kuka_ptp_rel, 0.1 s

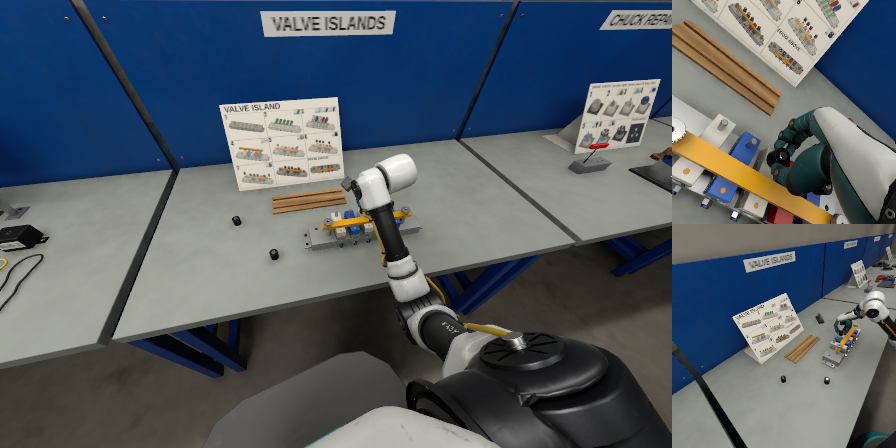R joints 26 17 113 11 -99 14, 513 -320 92, 1 0 -100, 98 -17 1, 15, tips 15 33 123, 24 64 125, 5 63 124, -10 43 56, -22 42 51. Torso joints 332. Base. Head -23 46. Camera 86 -35 571, 61 -27 -74, -39 -92 2

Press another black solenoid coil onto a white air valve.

PTP_REL {A1 -0.23, A2 -0.02, A3 -0.15, A4 -0.03, A5 0.36, A6 0.00}
GRIP(0.6)
SET_thumb({thumb_x 0.4, thumb_y 3.6, thumb_z -2.0})
SET_index({index_x -0.7, index_y -1.5, index_z -1.0})
SET_middle({middle_x 0.0, middle_y -1.6, middle_z -1.2})
